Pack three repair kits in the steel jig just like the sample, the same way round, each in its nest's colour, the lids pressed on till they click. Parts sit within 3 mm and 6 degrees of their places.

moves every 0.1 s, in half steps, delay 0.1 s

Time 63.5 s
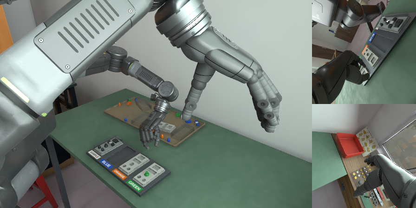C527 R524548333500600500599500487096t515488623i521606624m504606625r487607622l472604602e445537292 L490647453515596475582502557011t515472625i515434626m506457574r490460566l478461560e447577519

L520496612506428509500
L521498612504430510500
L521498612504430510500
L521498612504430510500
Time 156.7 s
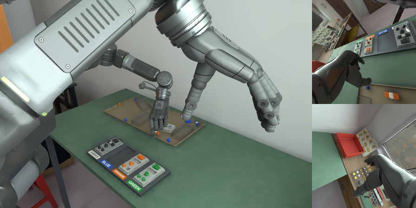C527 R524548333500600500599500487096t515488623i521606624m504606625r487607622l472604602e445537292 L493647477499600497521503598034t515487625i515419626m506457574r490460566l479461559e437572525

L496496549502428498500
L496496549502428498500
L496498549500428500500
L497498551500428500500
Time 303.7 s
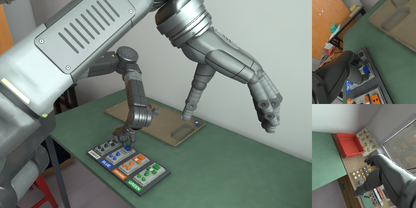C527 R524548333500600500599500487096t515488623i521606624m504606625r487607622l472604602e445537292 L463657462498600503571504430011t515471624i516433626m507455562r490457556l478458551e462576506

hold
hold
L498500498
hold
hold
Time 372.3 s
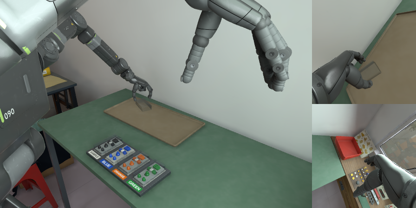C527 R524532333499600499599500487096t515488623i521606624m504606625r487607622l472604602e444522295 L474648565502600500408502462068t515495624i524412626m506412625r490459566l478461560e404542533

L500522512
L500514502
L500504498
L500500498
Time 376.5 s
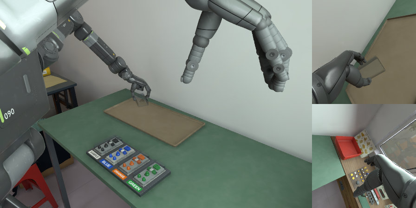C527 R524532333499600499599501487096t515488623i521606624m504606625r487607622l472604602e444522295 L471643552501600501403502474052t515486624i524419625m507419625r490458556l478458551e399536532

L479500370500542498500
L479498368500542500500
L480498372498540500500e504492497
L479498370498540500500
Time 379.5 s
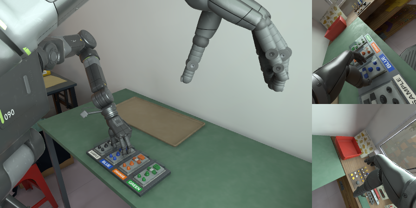C527 R524532333499600499599501487096t515488623i521606624m504606625r487607622l472604602e444522295 L456655455501600498429502570053t516487624i524419625m507419625r490457556l478458551e411563532

hold
Lt500481498i499508500m499508499l500501501
Lt501468493i498515498m499514497r500501501l501501501
L500502500t503457487i498521496m499520494r500500501
L500506500t504457487i498522496m500521494
L500512500t504456486i499522496r500499499
L500516500l500499499
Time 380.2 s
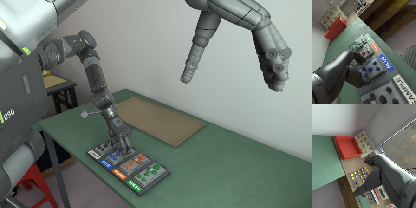C527 R524532333499600499599500487096t515488623i521606624m504606625r487607622l472604602e444522295 L456655455501600498429502570051t515486624i523420625m507420625r490457557l479459552e411563532

L500520500
L500524500
L500524500
hold
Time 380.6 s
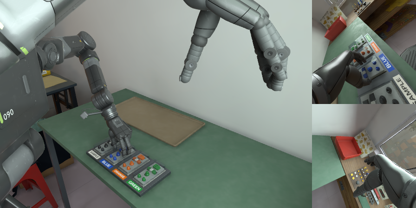C527 R523532333500600499599500487096t515488623i521606624m504606625r487607622l472604602e444522295 L456656455502600498429502571051t515487624i524420625m507420624r490457556l478458551e411564532

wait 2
L498512500
L498502500
L498496500
L500492500
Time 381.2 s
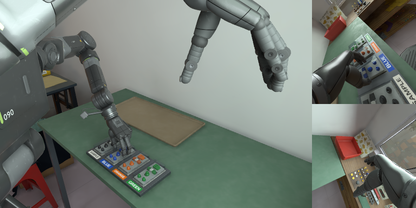C527 R524532333499600499599500487096t515488623i521606624m504606625r487607622l472604602e444522295 L456656455501600499429502570051t515486624i524420625m507420625r490457556l478458551e411564532

L500492500
hold
hold
hold
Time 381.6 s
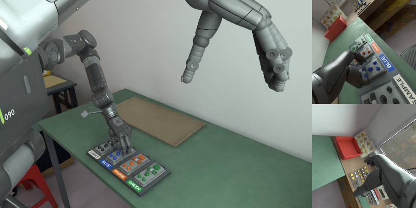C527 R524532333499600499599501487096t515488623i521606624m504606625r487607622l472604602e444522295 L456655455501600499429502570051t515486624i524420625m507420625r490457556l478458551e412562532

hold
L500500498
L500504498
hold
hold
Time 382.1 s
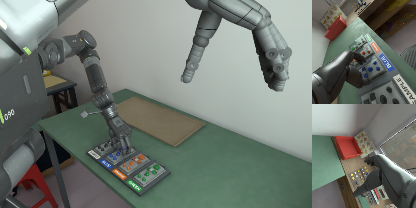C527 R524532333499600499599500487096t515488623i521606624m504606625r487607622l472604602e444522295 L456655455501600499429502570051t515486624i524420625m507420625r490457556l478458551e411563532

hold
Lt501477496i499511499m499511498
Lt499500500i500501500m500501500
Lt500501500i500499500m500499500
Lt500501500i500498500m500499500
Lt500501500i500498500m500498500
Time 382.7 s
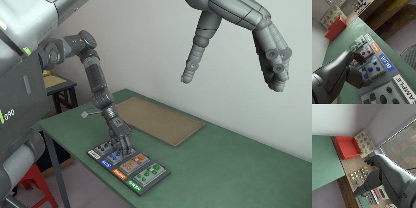C527 R524532333499600499599501487096t515488623i521606624m504606625r487607622l472604602e444522295 L456655455501600499429502570056t515489624i524418625m507418625r490457556l478458551e411563532

Lt500501500i500497500m500497500
Lt500508500i500492500m500492500r500502503l500502503
Lt500507500i500494500r500501503l500501503
Lt500504500i499498500m499497500r500502506l501502506
Lt500499500m499501500r500501504l500501504
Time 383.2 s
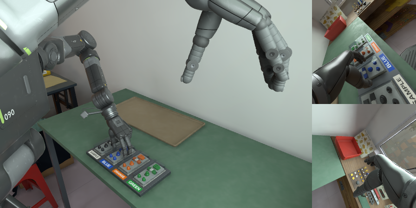C527 R524532333499600499599501487096t515488623i521606624m504606625r487607622l472604602e444522295 L456655455501600499429502570069t515495624i524411625m507411625r490458558l478459553e411563532

Ll500500503
Lm500501500r500500502l500500502
L498492498
L498480498r500500502
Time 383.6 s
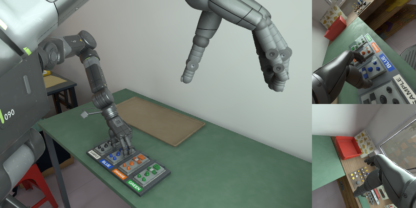C527 R524532333499600499599501487096t515488623i521606624m504606625r487607622l472604602e444522295 L456655455501600498429502570068t515495624i523412625m506412625r490459563l478460558e411563532

L508460499r500500502l500500501
L524438496
L548426496502500500500r500501501
L572428494l501501501
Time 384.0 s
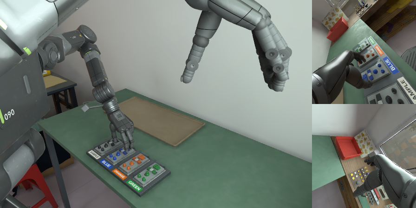C527 R524532333499600499599501487096t515488623i521606624m504606625r487607622l472604602e444522295 L459646455501600499429502570068t515495624i523412625m506412625r490459565l478460559e412557532

L588436493502500502500
L590442492
L574450493
L552466495
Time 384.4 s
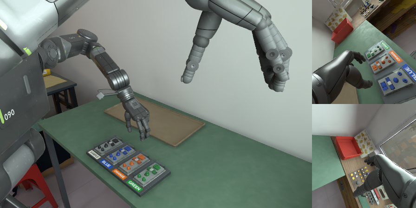C527 R524532333499600499599501487096t515488623i521606624m504606625r487607622l472604602e444522295 L476634454500600500429500570068t515495624i523412625m506412625r490460566l479461560e414561531

L530480495
hold
hold
L498498498
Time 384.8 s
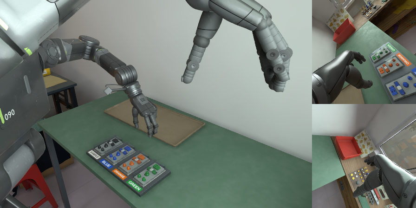C527 R524532333499600499599501487096t515488623i521606624m504606625r487607622l472604602e444522295 L482631454500600500429500570068t515495624i523412625m506412625r490460566l479461560e416567530

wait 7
L498500498
hold
L498498498
hold
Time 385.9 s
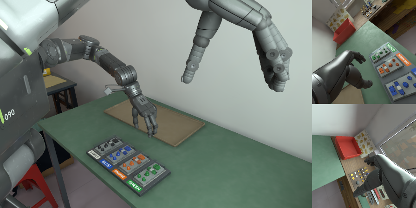C527 R524532333499600499599501487096t515488623i521606624m504606625r487607622l472604602e444522295 L482631454500600500429500570068t515495624i523412625m506412625r490460566l479461560e416567530

hold
hold
hold
hold
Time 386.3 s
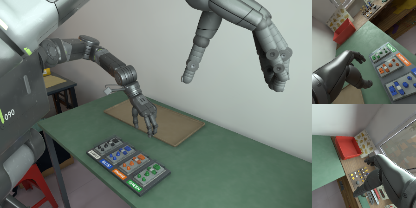C527 R524532333499600499599501487096t515488623i521606624m504606625r487607622l472604602e444522295 L482631454500600500429500570068t515495624i523412625m506412625r490460566l479461560e416567530

hold
hold
hold
hold
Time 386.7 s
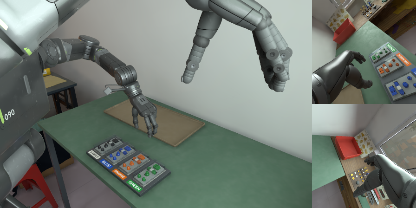C527 R524532333499600499599501487096t515488623i521606624m504606625r487607622l472604602e444522295 L482631454500600500429500570068t515495624i523412625m506412625r490460566l479461560e416567530

done
